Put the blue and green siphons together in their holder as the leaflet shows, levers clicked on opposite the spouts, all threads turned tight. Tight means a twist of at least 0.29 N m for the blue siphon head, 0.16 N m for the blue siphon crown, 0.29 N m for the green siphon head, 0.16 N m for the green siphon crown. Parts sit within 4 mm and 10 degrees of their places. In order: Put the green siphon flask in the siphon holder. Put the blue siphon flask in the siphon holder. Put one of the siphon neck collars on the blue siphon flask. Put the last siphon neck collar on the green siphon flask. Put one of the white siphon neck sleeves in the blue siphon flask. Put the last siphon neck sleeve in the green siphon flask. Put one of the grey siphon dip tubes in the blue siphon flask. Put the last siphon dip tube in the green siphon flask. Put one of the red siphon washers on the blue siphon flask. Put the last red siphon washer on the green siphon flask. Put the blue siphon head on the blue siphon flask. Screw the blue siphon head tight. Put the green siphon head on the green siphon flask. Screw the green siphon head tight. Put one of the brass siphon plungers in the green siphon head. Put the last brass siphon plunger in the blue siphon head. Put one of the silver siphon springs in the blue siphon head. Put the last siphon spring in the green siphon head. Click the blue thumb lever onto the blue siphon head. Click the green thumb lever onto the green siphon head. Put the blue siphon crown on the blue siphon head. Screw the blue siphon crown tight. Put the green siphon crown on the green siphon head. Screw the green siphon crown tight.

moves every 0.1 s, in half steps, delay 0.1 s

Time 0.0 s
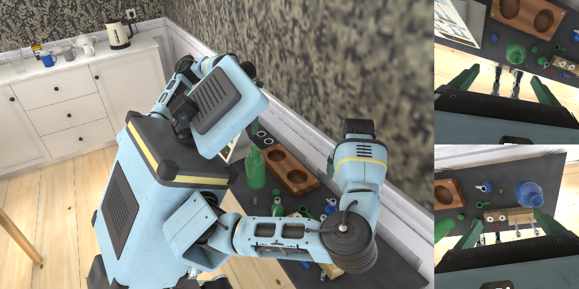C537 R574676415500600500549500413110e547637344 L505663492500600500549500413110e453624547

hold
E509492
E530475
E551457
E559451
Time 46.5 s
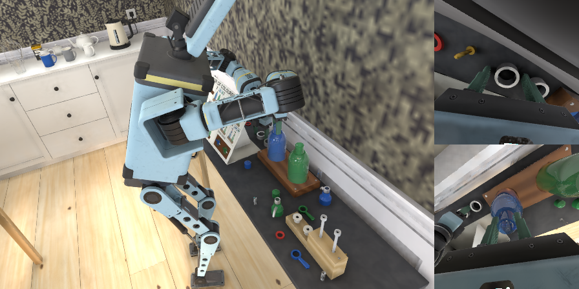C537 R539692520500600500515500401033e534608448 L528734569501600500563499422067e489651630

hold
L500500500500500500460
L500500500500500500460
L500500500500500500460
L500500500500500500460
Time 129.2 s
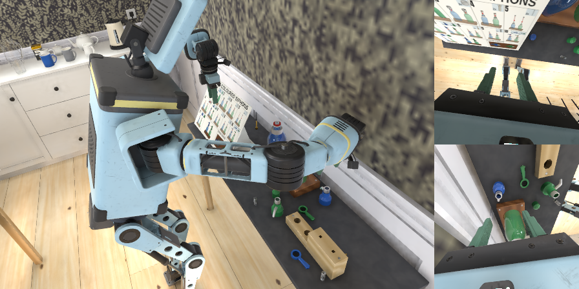C537 R573690453489596527407499464065e522623388 L474655536500600500532500405046e432604600

R516574498513562499500
R509574500511546500500
R506552501507526499500
R501536503
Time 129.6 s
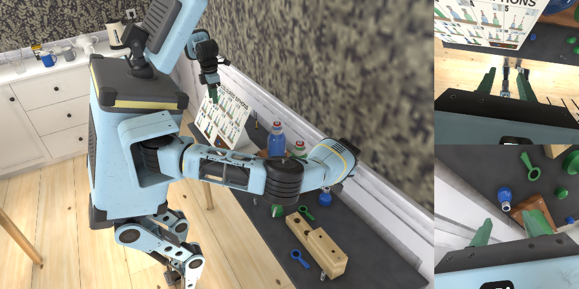C537 R577706452501593537400499505065e520630384 L474655536500600500532500405046e432605600

R499518502
R499510502
hold
R500500500
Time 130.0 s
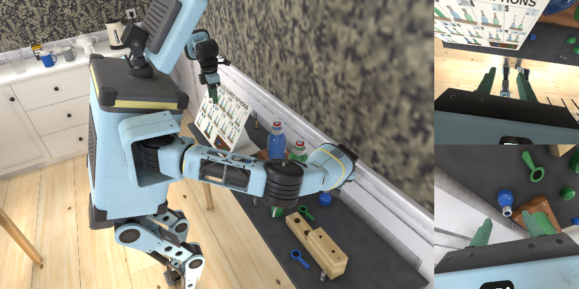C537 R577710452502593538400500507065e520633384 L474655536500600500532500405046e432605600

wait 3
R498504504500504500500
R499508506500508500500
R499514513498512499500
R499520517498516499500
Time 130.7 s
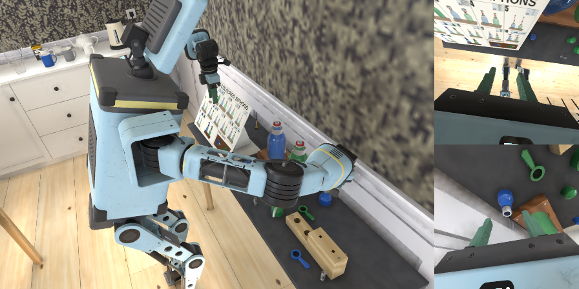C537 R577710453503593538400500509065e520633384 L474655536500600500532500405046e432605600

R499532513500514500500
R499544506
R499550502500502500500e502520516
R500550500e501520518
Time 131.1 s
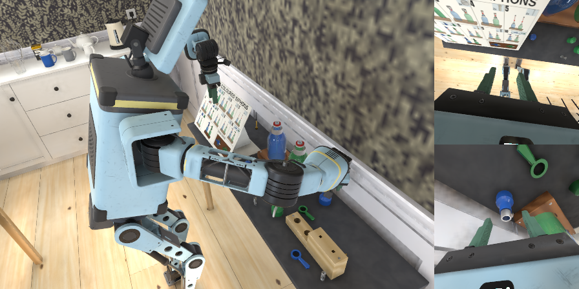C537 R577717456506593537402500518065e521636387 L474655536500600500532500405046e432605600

R500550500
R500548500
R499540497
R500526500
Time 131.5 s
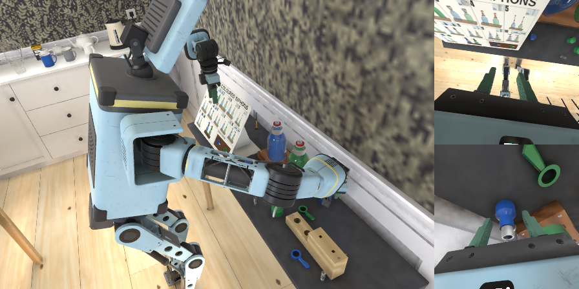C537 R577728456507593537402500518065e521641391 L474655536500600500532500405046e432604600

R500512500
R500506500
hold
hold
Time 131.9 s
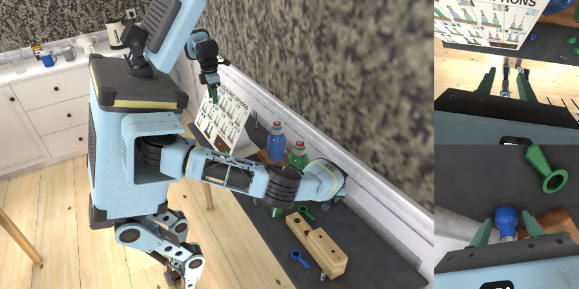C537 R577731456507593537402500518065e521643392 L474655536500600500532500405046e432604600

R500500500500500500460
R500500500500500500460
R500500500500500500460
R500500500500500500460
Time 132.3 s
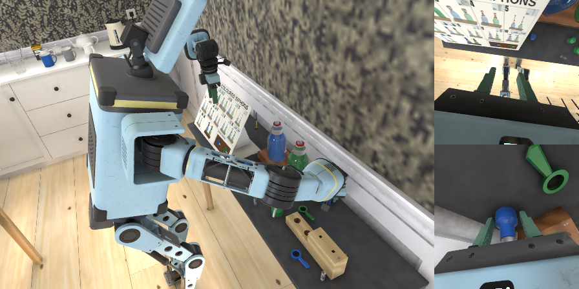C537 R577732456507593537402500518048e521644392 L474655536500600500532500405046e432604600

R500500500500500500490
R500500500500500500490
R500500500500500500490
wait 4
R500484500 L505506489
R497464501500496500500 L510514476502500496500
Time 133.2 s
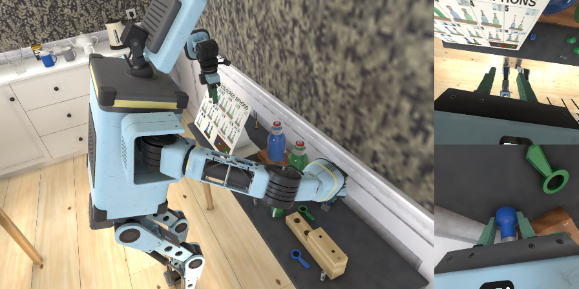C537 R576731456507593537402500518043e521644392 L474655536500600500532500405046e432604600

R493434501500484500500 L520526454506496487500
R481412503500468500500e502454475 L531536435508494477540
R467402505500448500500e502452477 L537542425512492468540
R453410508499430502500e500462485 L543544423515490461540
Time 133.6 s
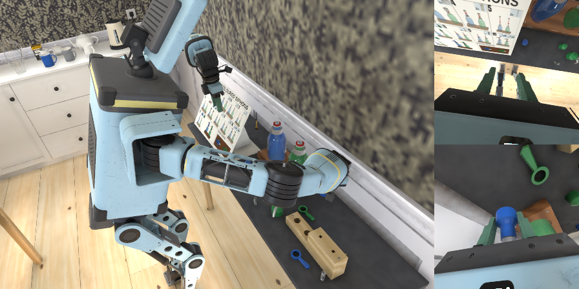C537 R574716456501593537400501502043e521637387 L480662525511599505535501406054e441605594

R441418509499420502500e500470491 L553548425517490457540
R431428509501420503500e502472496 L561550435517490457535
R423436510501420503500 L574548451516490459500
R416442511499418502500 L582550466518488458500
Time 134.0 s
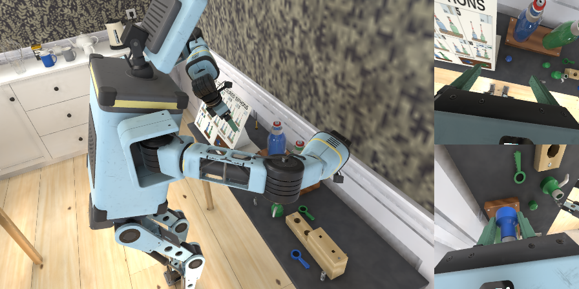C537 R561700457481593532415501448043e521629385 L492672510539590519543501409110e458605576

R413450510499418502500 L591548487520488459500
R413454510499420502500 L595544502522490459500
R411458513499420502500e506478516 L595544513522490459500
R411460518499420502500e509476524 L590550518522490459500
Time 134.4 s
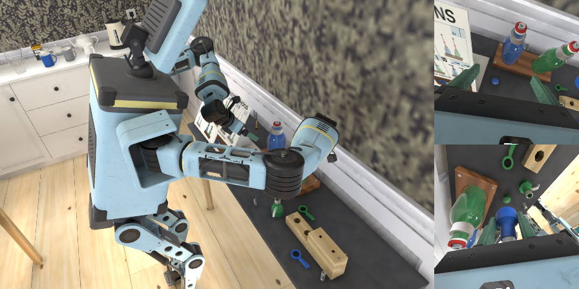C537 R542689459467593515459500409043e521626385 L511682508560571536550501414110e468611560

R417458525499420502500e513478536 L577558518524490460500
R426454533501420503500e515480550 L563566515522490464500
R439450545501420503500e517476571 L544564510517492472500
R454450556500420500500 L523558508512496483500
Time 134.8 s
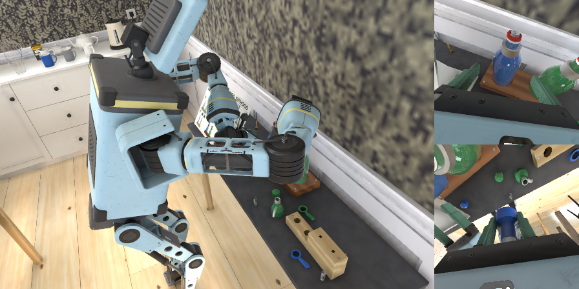C537 R526680465464593494517500401043e523621392 L526696511573547550557500418110e474623546

R471450566500420500500 L510540507
R489452574500422500500 L502520505
R508456578500422500500e498466615 L501508503
R520458579500422500500e486450616 L500506500
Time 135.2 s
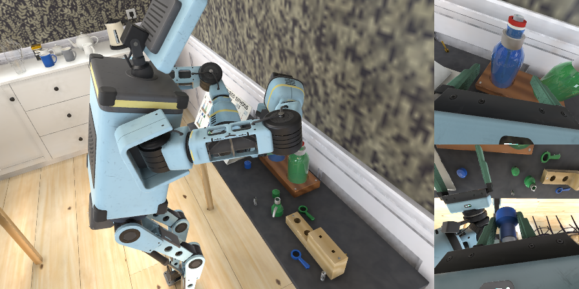C537 R521670479473593475569500428043e526616413 L528703511574541553558500419110e474631540

R532460577500422500500e475442611
R538464578500420500500e466446607
R542470579501422498500e461458599
R544474583501422498500e459478593
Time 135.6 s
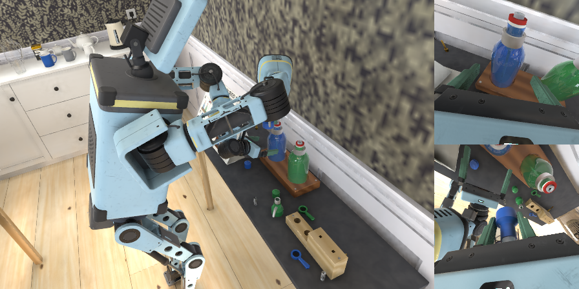C537 R527662496491593464598501479043e521605437 L528703511574541553558500419110e474632540

R547486588501424498500e459504589
R546498590501428498500e457518588 L500500500
R538526573501448498500e462526571
R526550551501468498500
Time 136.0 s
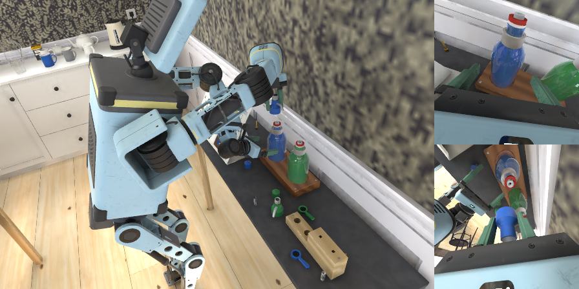C537 R536659515511593465595501531043e512604457 L528703512574541553558500419110e474632540

R516550524
R506538507503496499500
R503522499
R501510498
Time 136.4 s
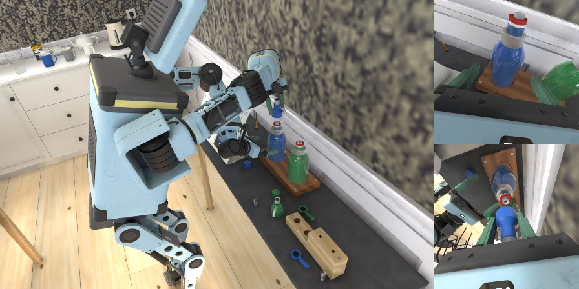C537 R539668520515593467591500540043e508610464 L528703511574541553558500419110e474632540

hold
hold
hold
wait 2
R501512503 L512504507
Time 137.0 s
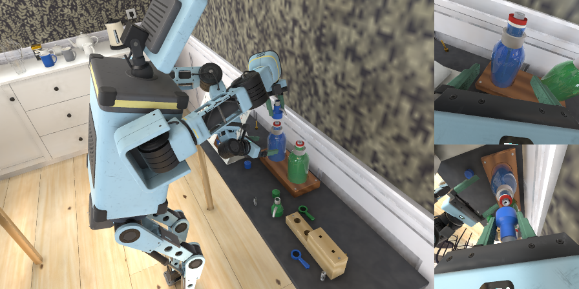C537 R539669519515593467592500540043e509611464 L528703511574541553558500419110e474632540

R501522507500498500500 L525510518
R500528509 L536518527
R499528506 L545522533
R499524502 L546524533
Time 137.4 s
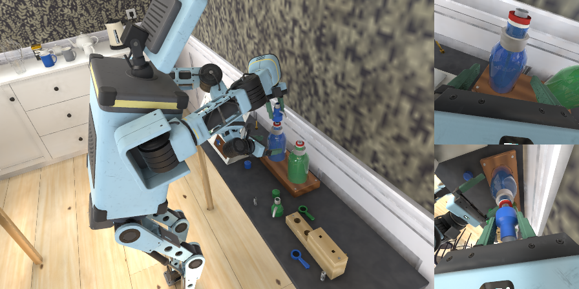C537 R539674521515593467591500541043e508613465 L534706516574541553558500419110e474633541

R500518500 L544522530501500498500
R502510501 L533516523
L523512517500500500460
R502498501 L511506509500500500460
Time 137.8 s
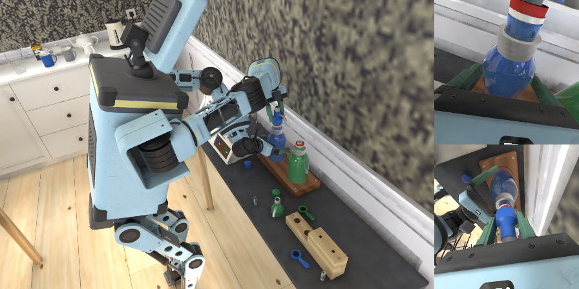C537 R539677521515593467591500541043e508616466 L543710522574540554558500419110e473636542

R503498499 L504502502500500500460
L501500498500500500460
L501500498500500500460
R500500500 L501500498500502500490
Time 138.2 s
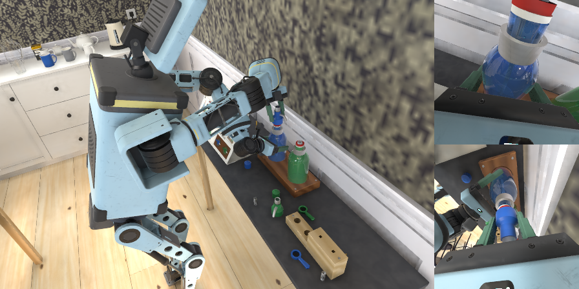C537 R540677521515593467591500541043e508616466 L544711522574540554559500419083e473637542

R498498499 L501500498500502500490
R497488501 L499500497500500500490
R498476499
R498462499
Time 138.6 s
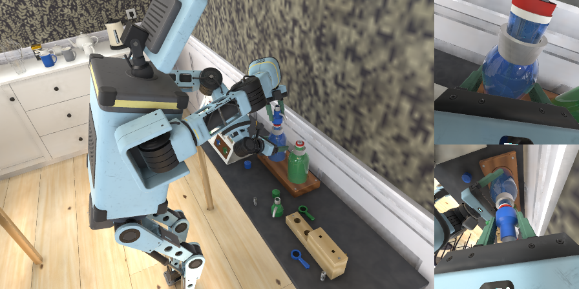C537 R539675521515593467591500541043e508616466 L544711522574540553558500419083e473637542

R498454499
R499460502
R500474500
R500488500
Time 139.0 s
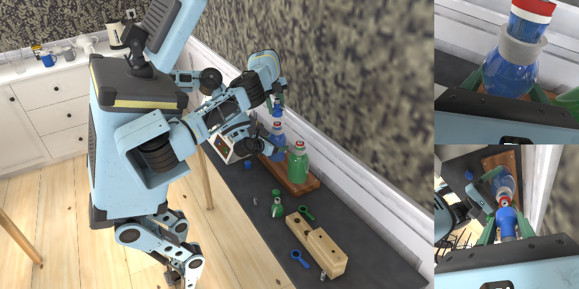C537 R539667521515593467591500541043e508611465 L544711522574540554558500419083e473637542

R501492498
hold
hold
hold
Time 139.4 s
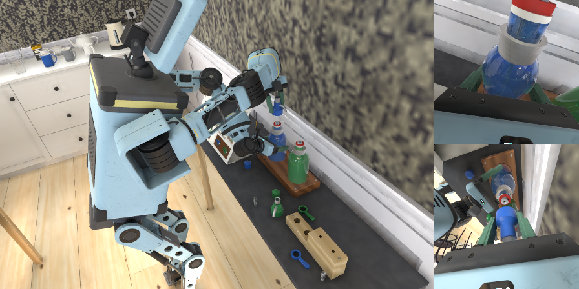C537 R539666521515593467591500541043e508611465 L544711522574540554558500419083e473637542

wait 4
R498500499
hold
hold
hold
R501510498
R501524498e501506503
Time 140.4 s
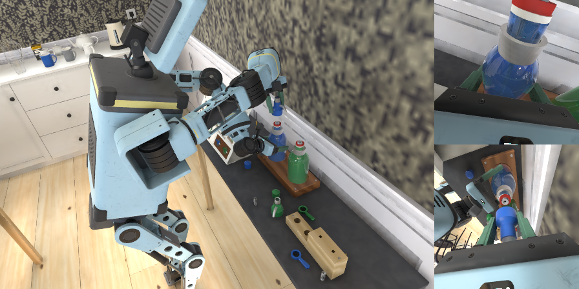C537 R539666521515593467591500541043e508611465 L544711522574540554558500419083e473637542

R501540498e501514503
R498546499
R498544499500498500500
R501532498
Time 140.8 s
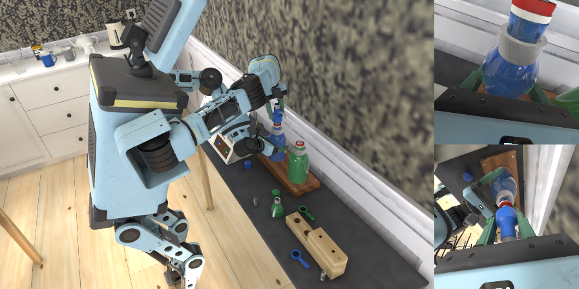C537 R539675520515593467591500541043e508614465 L544711522574540554558500419083e473637541

R501524498
R500516500
R500510500
R503502499
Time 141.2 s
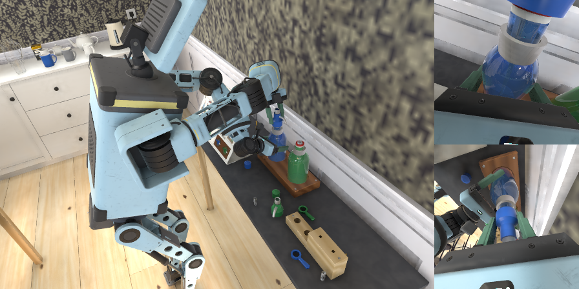C537 R539680520515593467591500542043e509617465 L544711522574540554558500419083e473637541

R505500498
hold
hold
hold
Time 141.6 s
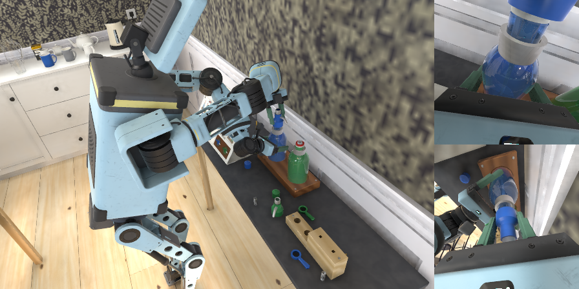C537 R540680520515593467591500542043e509617465 L544711522574540554558500419083e473637541

hold
R497496501
R496488500
R497476501
R498462499
R498454499
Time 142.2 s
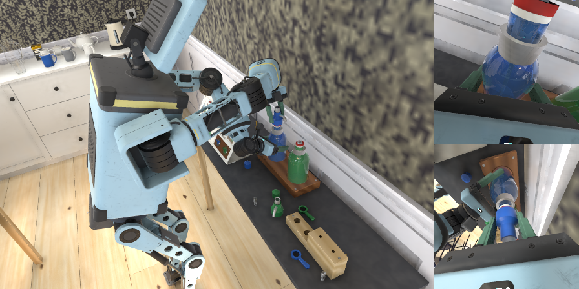C537 R539677520515593467591500542043e509616465 L544711522574540554558500419083e473637541

R500460500
R500474500
R500486500
R500492500
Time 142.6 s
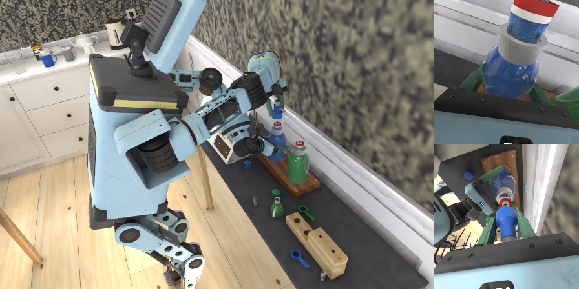C537 R539669520515593467591500542043e508612465 L544711522574540554558500419083e473637541

hold
hold
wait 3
R501512498
R501524498e501508503
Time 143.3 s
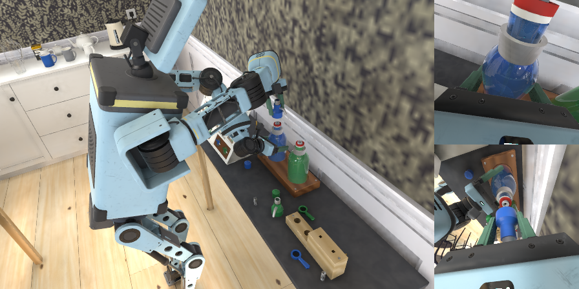C537 R539669520515593467591500542043e508612465 L544711522574540554558500419083e473637541

R503532499e499510502
R502530501
R500526500
R500518500
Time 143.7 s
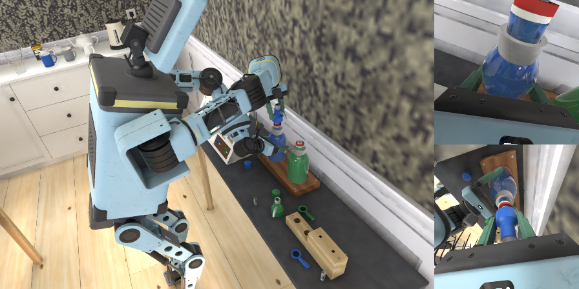C537 R539675520515593467591500542043e508614465 L544711522574540554558500419083e473637542

R501510498
R503502499
R505500498
R504500500
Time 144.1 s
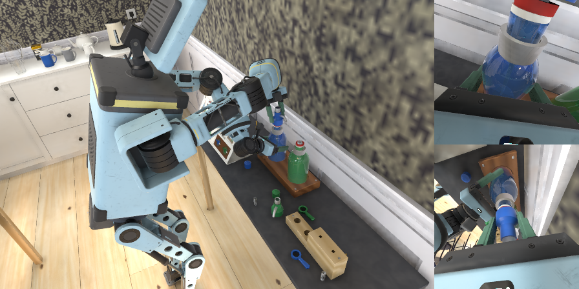C537 R540678520515593467591500542043e509616465 L544711522574540554558500419083e473637542

hold
R500498500
R498498499
R496496500
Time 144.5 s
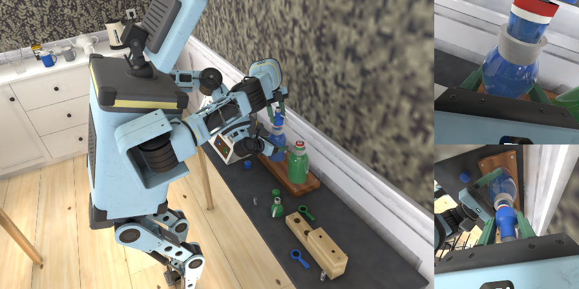C537 R540678520515593467591500542043e508616465 L544711522574540554558500419083e473637542

R496488500
R498476499
R500462500
R498454499
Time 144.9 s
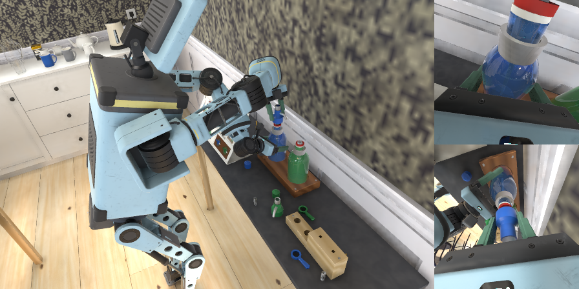C537 R540674520515593467591500542043e509615465 L544711522574540554558500419083e473637542

R498462499
R500474500
R500486500
R500492500
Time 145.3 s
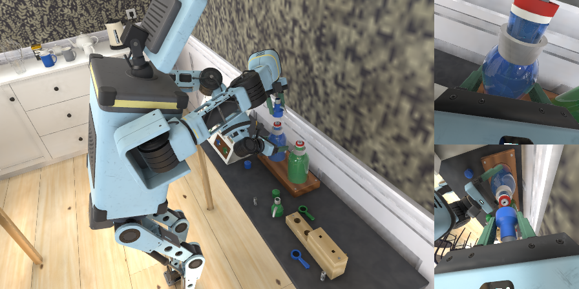C537 R539667520515593467591500542043e508611465 L544711522574540554558500419083e473637541

hold
R500498500
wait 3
R500510500
R500524500
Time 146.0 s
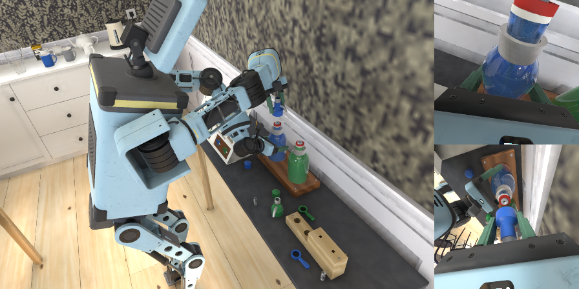C537 R539667520515593467591500542043e508611465 L544711522574540554558500419083e473637542

R500538500
R501546498e501516503
R501540498
R500528500
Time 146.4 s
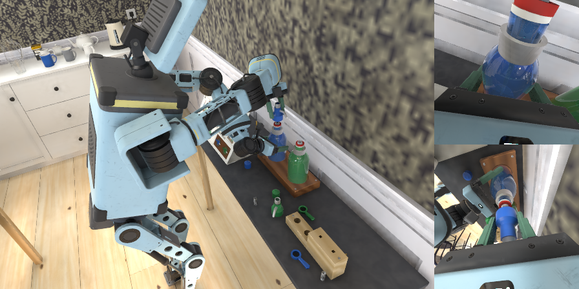C537 R540674520515593467591500542043e508614465 L544711522574540554558500419083e473637542

R500522500
R500518500
R501508498
R503502499
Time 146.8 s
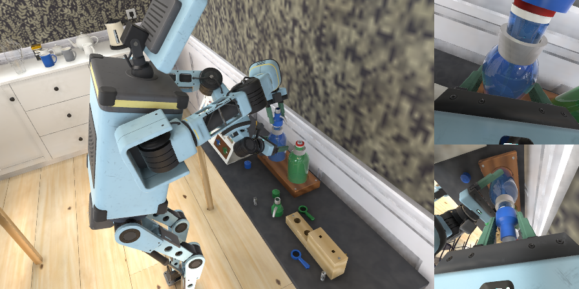C537 R540679520515593467591500542043e508617465 L544711522574540554558500419083e473637542

hold
R503500499
hold
hold
